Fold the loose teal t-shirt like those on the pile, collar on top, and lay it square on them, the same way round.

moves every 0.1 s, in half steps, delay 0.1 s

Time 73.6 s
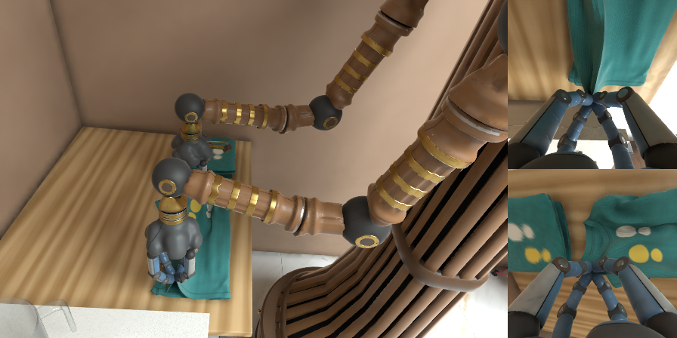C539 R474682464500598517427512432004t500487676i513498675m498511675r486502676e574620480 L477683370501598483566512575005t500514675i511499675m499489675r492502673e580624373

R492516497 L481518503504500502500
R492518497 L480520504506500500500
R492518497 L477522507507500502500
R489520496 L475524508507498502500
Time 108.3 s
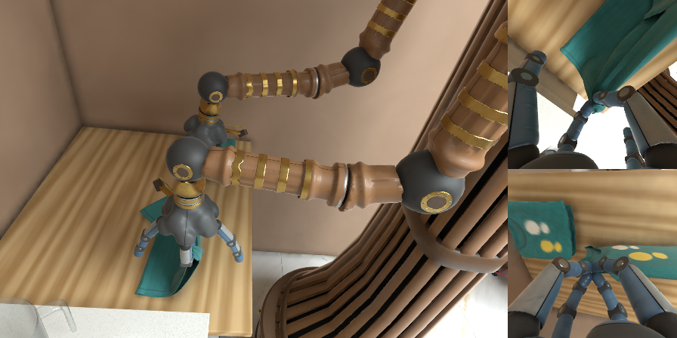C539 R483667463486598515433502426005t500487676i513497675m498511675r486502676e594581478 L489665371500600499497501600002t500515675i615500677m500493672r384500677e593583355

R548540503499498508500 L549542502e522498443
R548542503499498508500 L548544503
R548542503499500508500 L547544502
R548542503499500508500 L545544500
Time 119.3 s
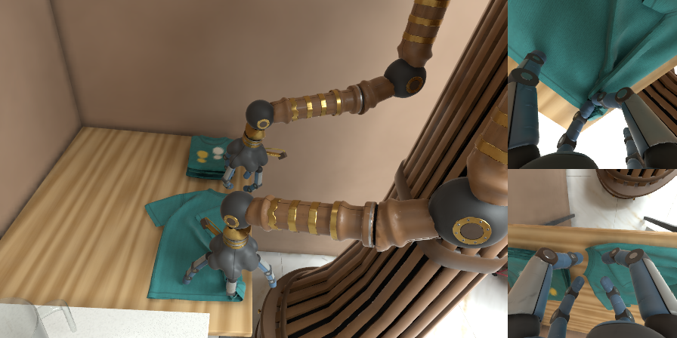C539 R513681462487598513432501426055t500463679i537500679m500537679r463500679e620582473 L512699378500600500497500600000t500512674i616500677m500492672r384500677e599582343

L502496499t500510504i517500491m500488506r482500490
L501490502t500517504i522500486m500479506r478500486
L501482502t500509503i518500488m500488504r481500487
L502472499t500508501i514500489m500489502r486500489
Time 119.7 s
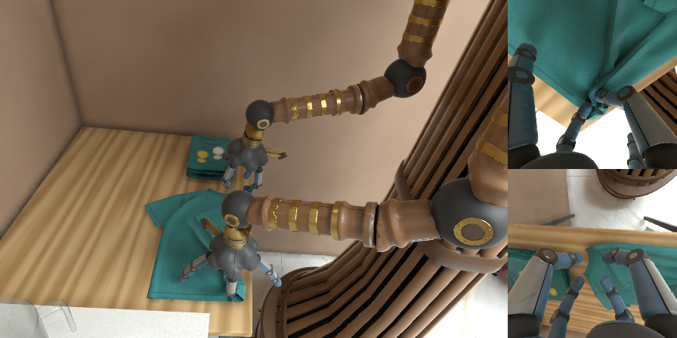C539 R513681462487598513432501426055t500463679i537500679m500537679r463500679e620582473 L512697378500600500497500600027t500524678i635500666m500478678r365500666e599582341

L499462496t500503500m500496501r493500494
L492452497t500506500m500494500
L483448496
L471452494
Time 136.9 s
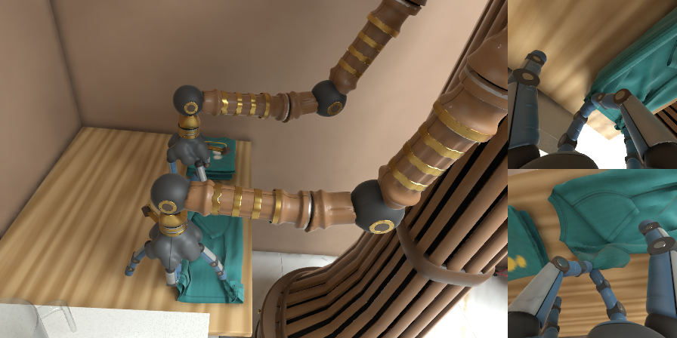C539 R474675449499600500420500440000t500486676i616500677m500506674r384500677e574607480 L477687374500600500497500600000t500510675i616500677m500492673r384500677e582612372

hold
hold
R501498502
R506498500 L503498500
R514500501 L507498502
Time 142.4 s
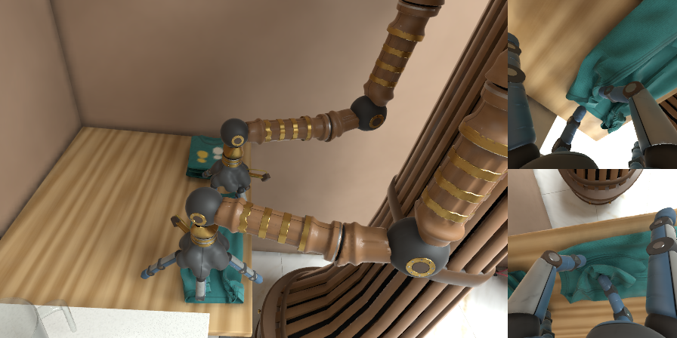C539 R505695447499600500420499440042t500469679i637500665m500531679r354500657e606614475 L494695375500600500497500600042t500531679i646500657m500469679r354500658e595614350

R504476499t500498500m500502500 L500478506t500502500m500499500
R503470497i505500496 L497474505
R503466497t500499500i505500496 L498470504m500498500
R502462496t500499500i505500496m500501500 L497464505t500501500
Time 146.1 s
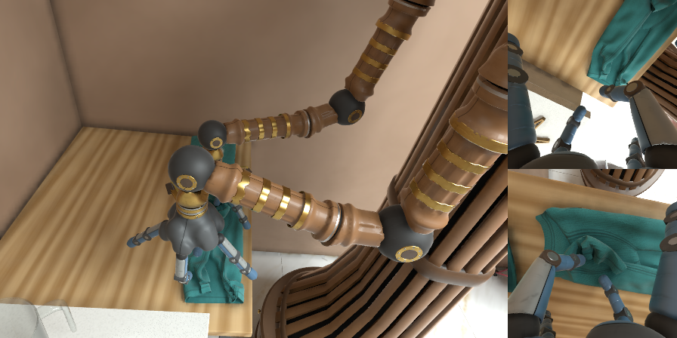C539 R493696441501600500444501417044t500468679i646500657m500532679r354500657e590612477 L489662365500600500522500598043t500532679i646500658m500469679r360500663e591614358

R523500490 L500494479500510500500
R522500492 L500494479500508500500
R522502492 L501496480500508500500
R523502490 L501496480500508500500
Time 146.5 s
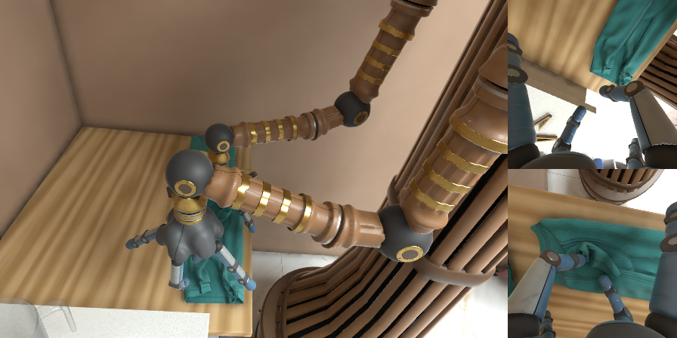C539 R498697439501600500443500418044t500468679i646500657m500532679r354500657e594613476 L489662360500600500529500596043t500532679i646500657m500469679r360500663e591614358

R522500492 L500494479500510500500
R522500492 L500494479498510501500
R522500492 L501496477498508501500
R523500490 L500496476500508500500
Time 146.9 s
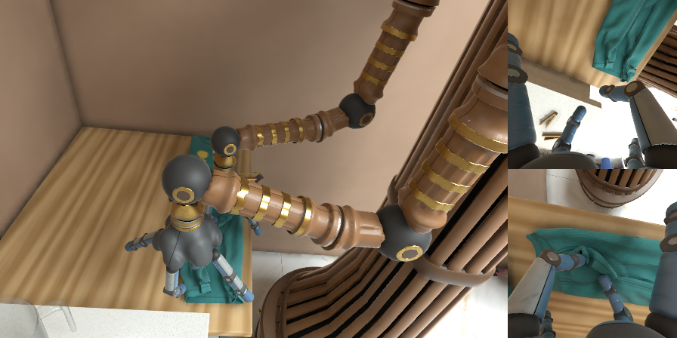C539 R502697437501600500443500417044t500468679i646500657m500532679r354500657e598613475 L488661355500600500536500593043t500532679i646500657m500469679r360500663e590614358

R522500492 L500496476500508500500
R523500493 L501496477500508500500
R522500492 L501496477500508500500
R520500490 L500496476500508500500
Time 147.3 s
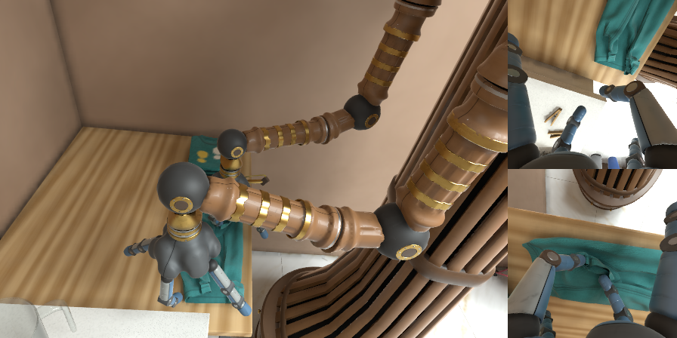C539 R507697434501600500443500418044t500468679i646500657m500532679r354500657e601613475 L488660350500600501541499591043t500532679i646500657m500469679r360500663e589613359

R519500491 L500496476498508501500e490500516
R519500491 L501496477498508501500e490500516
R519500488 L501496477498508501500e489498515
R518498487 L502496475500508500500e488498513
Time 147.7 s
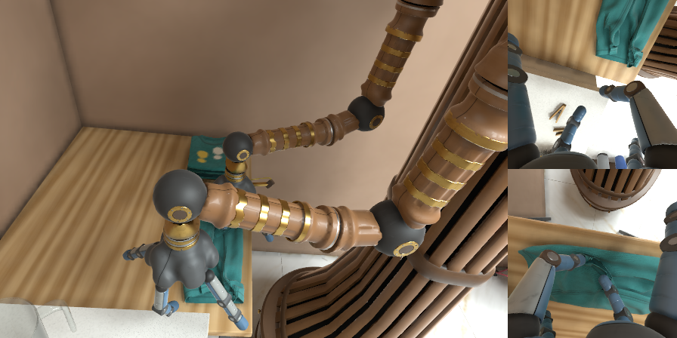C539 R510697432501600500443500418044t500468679i646500657m500532679r354500657e604614475 L487660344499600500547500588043t500532679i646500657m500469679r360500663e588613361

R515496487500502500500 L501498477500508500500
R514494485500506500500t500499500m500501500 L501498477497506500500
R514490482500508500500 L501498480497506500500
R513484481500510500500t500498500m500502500 L501498480500506500500
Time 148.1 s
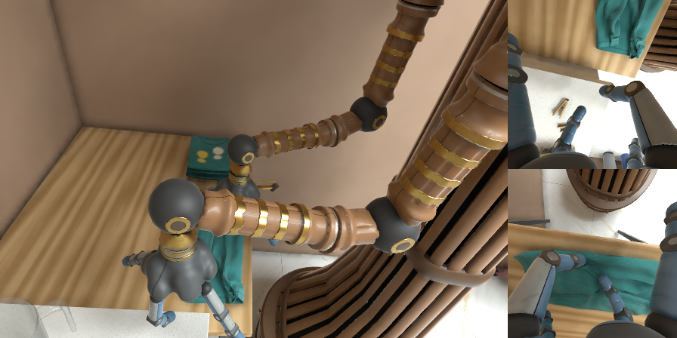C539 R513696428501600500440501420045t500468679i646500657m500532679r354500657e606614474 L487660339500600500552500586043t500532679i646500657m500469679r360500663e586613363

R511478479500510500500t500499500 L503498479500506500500
R510474475500510500500t500499500 L503498482500506500500
R509470474500510500500t500499500m500501500 L501498483498504501500
R509468474500508500500m500501500 L502498485498504501500
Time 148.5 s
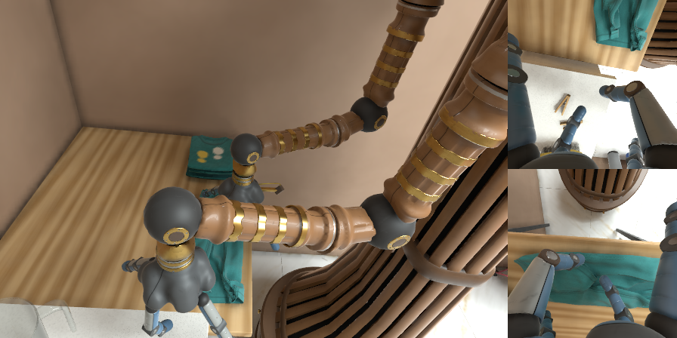C539 R515691423501600500434501425048t500466679i646500657m500534679r354500657e606614474 L487660335500600501555500583043t500532679i646500657m500469679r360500663e584613364

R507466472500508500500t500499500 L502498485500504500500
R506468473498508501500 L502498487500504500500
R505480485499506498500 L502498493
R505492496499502498500
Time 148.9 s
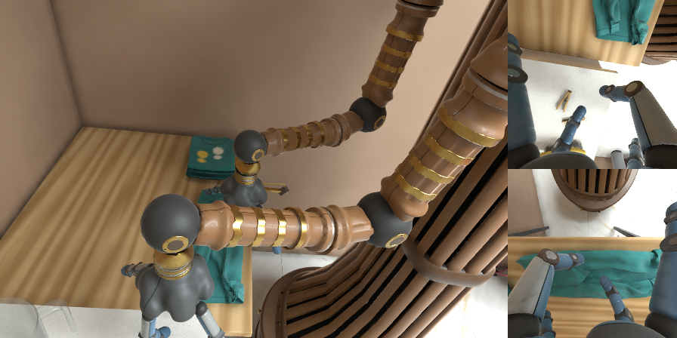C539 R516685418501600500430501429049t500465679i646500657m500534679r354500657e604614473 L487660332500600501558500582043t500532679i646500657m500469679r360500663e583613365

hold
hold
R501500502
hold
L503498503
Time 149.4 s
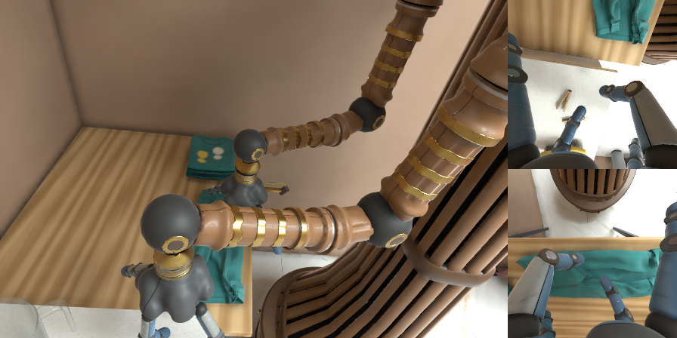C539 R516685418501600500430500429050t500465679i646500657m500534679r354500657e604614473 L487660332500600500558500582043t500532679i646500657m500469679r360500663e583613365

hold
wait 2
R502500487
R503500473500502500500
R504500468500504500500
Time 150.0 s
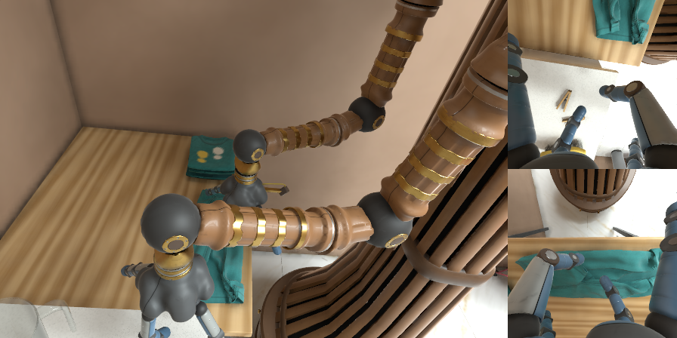C539 R516685415501600500430500429050t500465679i646500657m500534679r354500657e602614473 L487660332500600500558500582043t500532679i646500657m500469679r360500663e583613365

R502502466500506500500
R501502462
R503502458498504501500
R503502458498506501500
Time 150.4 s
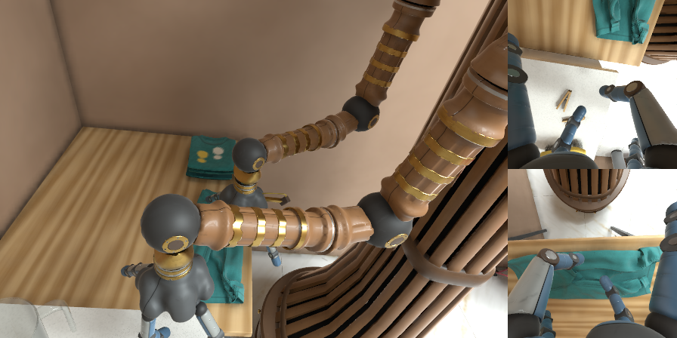C539 R516685407501600500427501431050t500465679i646500657m500534679r354500657e597613472 L487660332500600500558500582043t500532679i646500657m500469679r360500663e583613365

R504504456500506500500
R503504458500506500500
R504504456498506501500
R503504455498506501500
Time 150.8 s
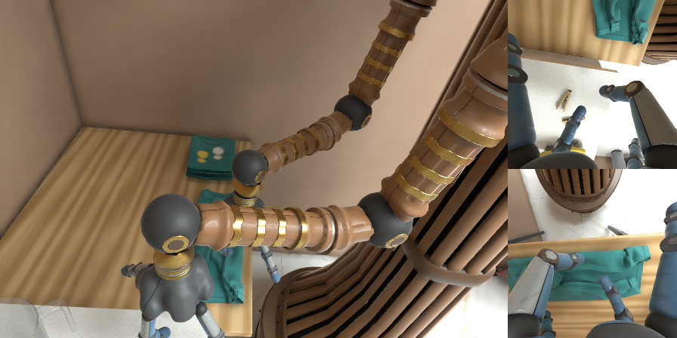C539 R516687397500600501424501435050t500465679i646500657m500534679r354500657e590612469 L487660332500600500558500582043t500532679i646500657m500469679r360500663e583613365

R503506458498506501500
R503506458498506501500e461490489
R504506459497506500500
R501506462497506500500
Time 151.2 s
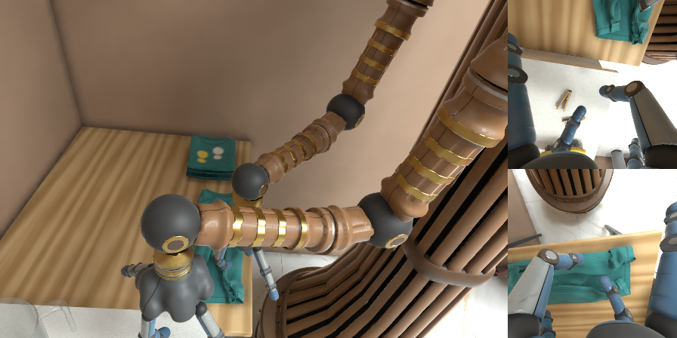C539 R517688387500600501421500439050t500465679i646500657m500534679r354500657e582610467 L487660332500600500558500582043t500532679i646500657m500469679r360500663e583613365

R502506463498506501500
R502508466500506500500
R504508468499506498500
R502508469497506500500
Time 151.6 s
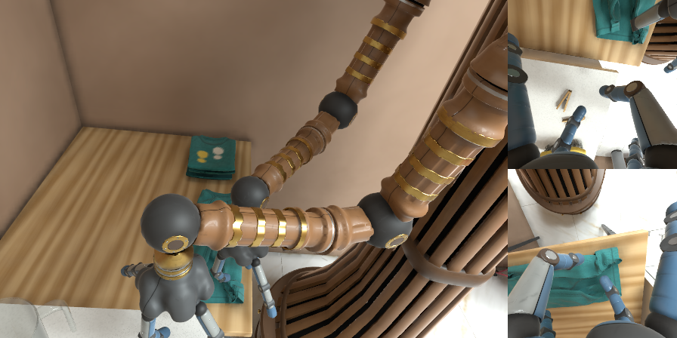C539 R517691379500600501418501443050t500465679i646500657m500534679r354500657e576607462 L487660332500600500558500582043t500532679i646500657m500469679r360500663e583613365

R503508470498504501500
R500508473498504501500
R500510479498504501500
R502510485498504501500
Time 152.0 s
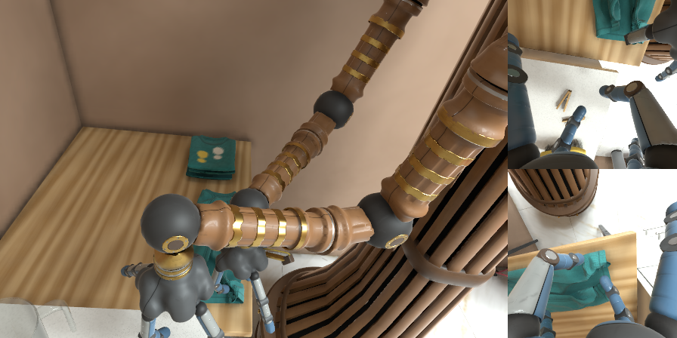C539 R517693372500600501416500446050t500465679i646500657m500534679r354500657e573605458 L487660332500600500558500582043t500532679i646500657m500469679r360500663e583613365

R502510493
R504512499499502498500
R503512500
R501512502
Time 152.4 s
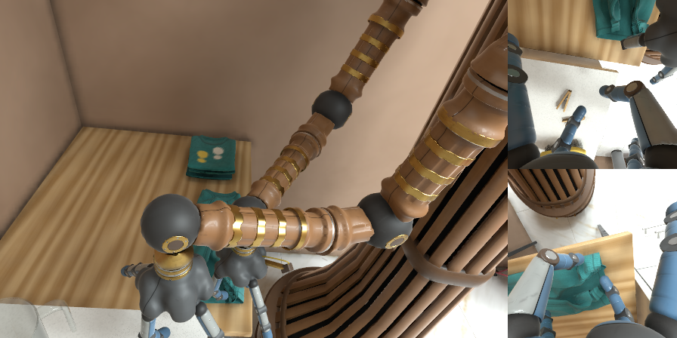C539 R517696371500600500415500448050t500465679i646500657m500534679r354500657e572604457 L487660332500600500558500582043t500532679i646500657m500469679r360500663e583613365

R501512502
R503512503
R503510503
R501508502
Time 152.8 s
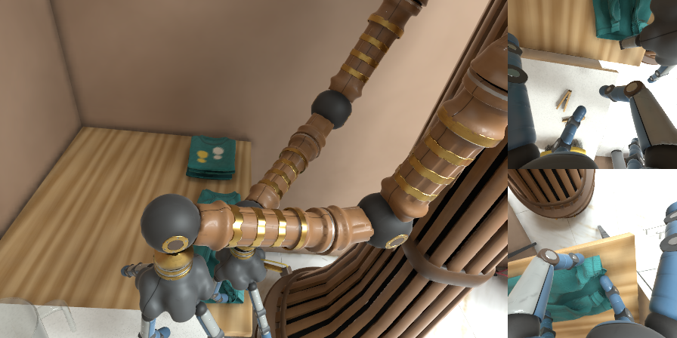C539 R517699371500600500415500448050t500465679i646500657m500534679r354500657e571604456 L487660332500600500558500582043t500532679i646500657m500469679r360500663e583613365

R501508502
hold
hold
hold
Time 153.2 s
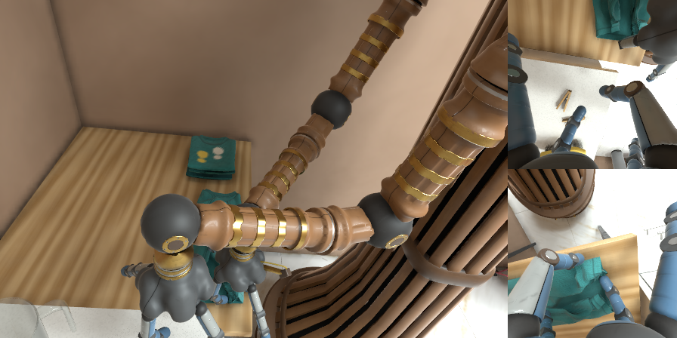C539 R517700371500600500415500448049t500465679i646500657m500534679r354500657e571604456 L487660332500600500558500582043t500532679i646500657m500469679r360500663e583613365

Rm500501500
R501500502
R501502502
R501502502
hold
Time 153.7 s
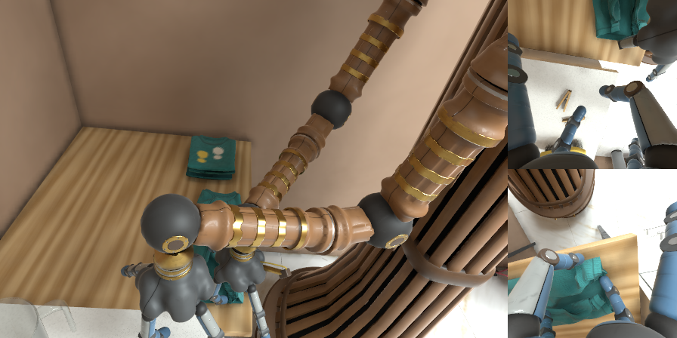C539 R516701371500600500415500447049t500465679i646500657m500534678r354500657e571604456 L487660332500600500558500582043t500532679i646500657m500469679r360500663e583613365

R503502503
Rm499502501
hold
R504502502t500502500m499500501
Rt500502499m500498499r501500500
Rt500507497i495500504m500491497r504500503
Rt500511496i492500506m500485494r508500506
R503502503t500510496i492500506m500485494r508500506
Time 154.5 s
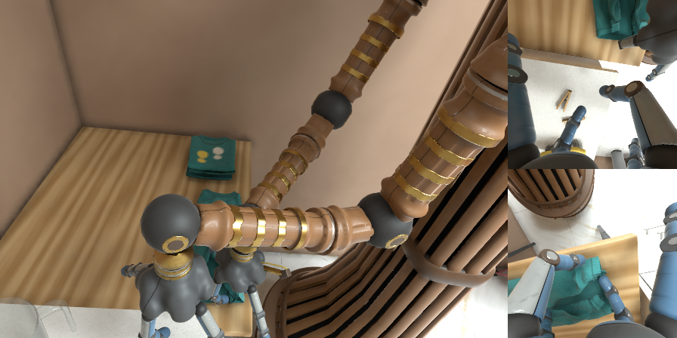C539 R517701371500600500415500448034t500472676i642500661m500526675r358500660e571604456 L487660332500600500558500582043t500532679i646500657m500469679r360500663e583613365

R501500502t500507497i492500506r508500506
Rt500504499i492500506m500494498r508500506
R501500502t500503499i492500505r508500505
R501502502i492500505m500497500r508500505
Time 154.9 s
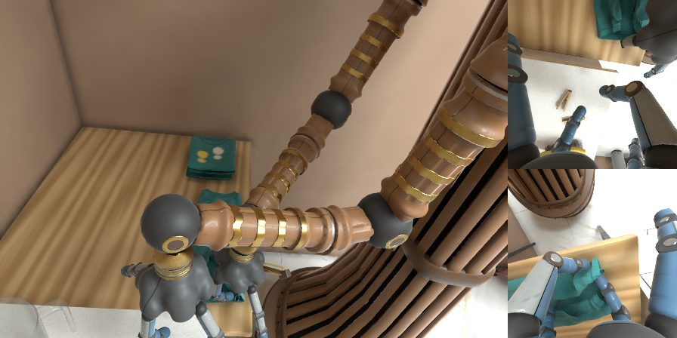C539 R517702371500600500415500448016t500480674i632500668m500516671r368500668e571604455 L487660332500600500558500582043t500532679i646500657m500469679r360500663e583613365

R501502502t500502500i492500505r508500505
R503502503i493500504m500499501r507500504
R503504503t500499502i493500504m500502502r507500504
R501504502t500498502i493500504m500505503r508500504
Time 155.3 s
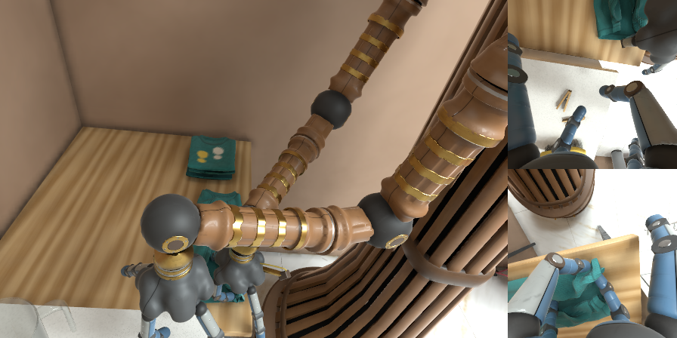C539 R517702371500600500415500447013t500482674i623500673m500514672r376500673e571604455 L487660332500600500558500582043t500532679i646500657m500469679r360500663e583613365

R501504502t500496503m500506504
Rt500497503i499500501m500505503r501500501 L503498503
R503504503t500501501i502500499m500499500r498500500
R503504503t500504499i501500500m500494498r500500501
R503504503t500505498i498500501m500493497r503500502
